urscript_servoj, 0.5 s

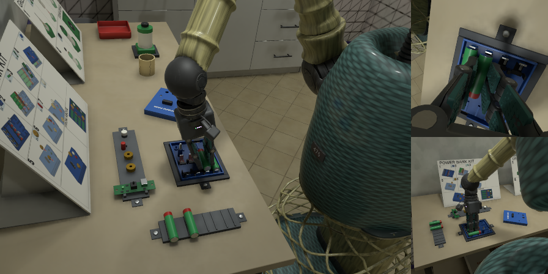R joints 155 7 29 123 -14 -52 126, 512 -36 38, -25 0 -97, 97 0 -25, 18. Torso joints 400. Camera 743 566 609, -28 -73 -62, -95 29 9
servoj([2.7035, 0.1199, 0.5035, 2.1430, -0.2474, -0.9009, 2.2054])
rq_move(215)
set_torso([0.400])

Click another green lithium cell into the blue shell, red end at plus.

servoj([2.7152, 0.1231, 0.5058, 2.1386, -0.2415, -0.9164, 2.2025])
rq_move(181)
